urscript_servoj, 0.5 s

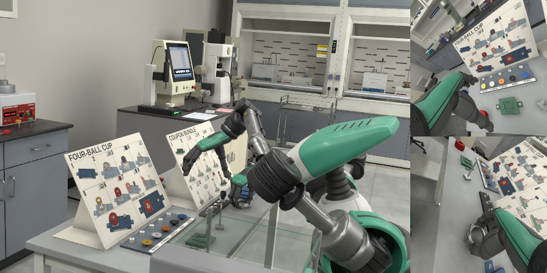R joints 92 127 -70 121 128 -64 -48, 358 -446 17, 0 0 -100, 79 61 0, 43, tips 15 17 124, 24 74 125, 7 75 125, -10 40 62, -21 39 56. L joints 147 10 -83 87 91 -98 77, 490 -84 233, 0 0 -100, -100 0 0, 96, tips 15 12 123, 21 -106 124, 4 -106 125, -13 -107 122, -28 -104 102. Torso joints 104. Base. Camera 448 1215 612, 4 -98 -20, -100 -6 7
servoj([1.6071, 2.2097, -1.2163, 2.1141, 2.2419, -1.1118, -0.8294]) # right
rq_move(142) # right
set_thumb([0.015, 0.017, 0.124]) # right
set_index([0.024, 0.074, 0.125]) # right
set_middle([0.007, 0.075, 0.125]) # right
set_ring([-0.010, 0.040, 0.062]) # right
set_little([-0.021, 0.039, 0.056]) # right
servoj([2.5655, 0.1719, -1.4439, 1.5168, 1.5815, -1.7019, 1.3472]) # left
rq_move(0) # left
set_thumb([0.015, 0.012, 0.123]) # left
set_index([0.021, -0.106, 0.124]) # left
set_middle([0.004, -0.106, 0.125]) # left
set_ring([-0.013, -0.107, 0.122]) # left
set_little([-0.028, -0.104, 0.102]) # left
set_torso([0.104])
set_base([0.000, 0.000, 0.0000])

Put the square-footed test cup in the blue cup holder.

servoj([1.5675, 2.2945, -1.0118, 2.1063, 2.2194, -1.1286, -0.5089]) # right
rq_move(182) # right
set_thumb([0.017, 0.039, 0.119]) # right
set_index([0.023, 0.062, 0.123]) # right
set_middle([0.005, 0.063, 0.121]) # right
set_ring([-0.009, 0.041, 0.057]) # right
set_little([-0.021, 0.040, 0.053]) # right
